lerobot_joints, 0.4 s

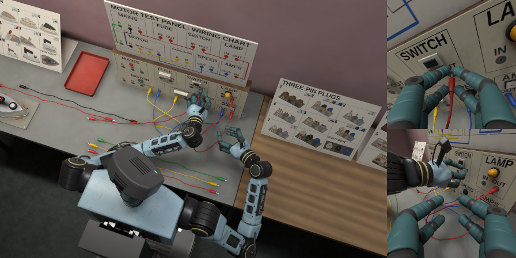R joints -11 36 21 129 94 -65 48, 447 -208 211, 55 78 -29, 82 -57 -1, 23, tips 18 -19 131, 19 19 131, -19 19 131, -19 -19 131. L joints 36 -11 -55 86 -43 -82 126, 587 -61 194, 95 15 -26, 3 -91 -41, 3, tips 19 10 131, 19 -10 131, -19 -11 131, -19 12 132. Torso joints 663. Base. Camera -173 -251 1682, 37 10 -92, 32 -95 2
{"right_j1.pos": -10.6, "right_j2.pos": 35.8, "right_j3.pos": 20.7, "right_j4.pos": 128.8, "right_j5.pos": 93.6, "right_j6.pos": -65.1, "right_j7.pos": 48.3, "right_grip.pos": 20, "right_thumb_x.pos": 18.4, "right_thumb_y.pos": -19.4, "right_thumb_z.pos": 130.9, "right_index_x.pos": 18.6, "right_index_y.pos": 19.3, "right_index_z.pos": 130.9, "right_middle_x.pos": -18.6, "right_middle_y.pos": 19.4, "right_middle_z.pos": 131.1, "right_ring_x.pos": -18.6, "right_ring_y.pos": -19.3, "right_ring_z.pos": 130.8, "left_j1.pos": 36.3, "left_j2.pos": -11.4, "left_j3.pos": -55.4, "left_j4.pos": 86.5, "left_j5.pos": -43.1, "left_j6.pos": -81.7, "left_j7.pos": 126.3, "left_grip.pos": 3, "left_thumb_x.pos": 18.6, "left_thumb_y.pos": 9.7, "left_thumb_z.pos": 131.2, "left_index_x.pos": 18.6, "left_index_y.pos": -9.8, "left_index_z.pos": 131.4, "left_middle_x.pos": -18.6, "left_middle_y.pos": -11.0, "left_middle_z.pos": 131.5, "left_ring_x.pos": -18.6, "left_ring_y.pos": 11.6, "left_ring_z.pos": 131.7, "t1.pos": 662.9, "forward.pos": 0.0, "left.pos": 0.0, "turn_left.pos": 0.0}

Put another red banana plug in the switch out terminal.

{"right_j1.pos": -10.4, "right_j2.pos": 35.8, "right_j3.pos": 20.5, "right_j4.pos": 128.6, "right_j5.pos": 93.6, "right_j6.pos": -65.1, "right_j7.pos": 48.3, "right_grip.pos": 21, "right_thumb_x.pos": 18.4, "right_thumb_y.pos": -19.6, "right_thumb_z.pos": 131.0, "right_index_x.pos": 18.6, "right_index_y.pos": 19.4, "right_index_z.pos": 130.7, "right_middle_x.pos": -18.6, "right_middle_y.pos": 19.2, "right_middle_z.pos": 130.6, "right_ring_x.pos": -18.6, "right_ring_y.pos": -19.7, "right_ring_z.pos": 130.7, "left_j1.pos": 36.6, "left_j2.pos": -11.5, "left_j3.pos": -55.1, "left_j4.pos": 86.0, "left_j5.pos": -43.0, "left_j6.pos": -81.3, "left_j7.pos": 126.3, "left_grip.pos": 3, "left_thumb_x.pos": 18.6, "left_thumb_y.pos": 9.7, "left_thumb_z.pos": 131.2, "left_index_x.pos": 18.6, "left_index_y.pos": -10.2, "left_index_z.pos": 131.0, "left_middle_x.pos": -18.6, "left_middle_y.pos": 13.9, "left_middle_z.pos": 118.5, "left_ring_x.pos": -18.6, "left_ring_y.pos": -14.4, "left_ring_z.pos": 118.7, "t1.pos": 662.9, "forward.pos": 0.1, "left.pos": 0.0, "turn_left.pos": 0.0}
